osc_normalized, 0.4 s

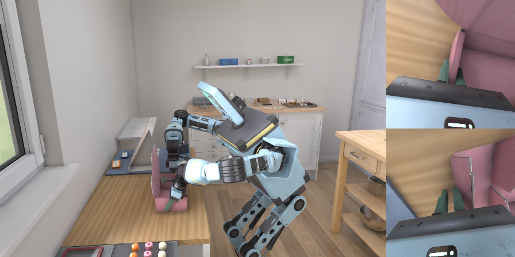R 461 -192 822, 1 0 -100, 28 96 0, 13. L 574 112 822, 45 -13 -88, -28 -96 0, 9. Base. Camera 821 1338 1567, -29 -92 -27, -95 31 -3

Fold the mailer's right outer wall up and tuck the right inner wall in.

[0.005, 0.007, 0.055, -0.004, 0.007, 0.001, 0.59, 0.000, 0.000, 0.000, 0.000, 0.000, 0.000, 0.85, 0.000, 0.000, 0.000]
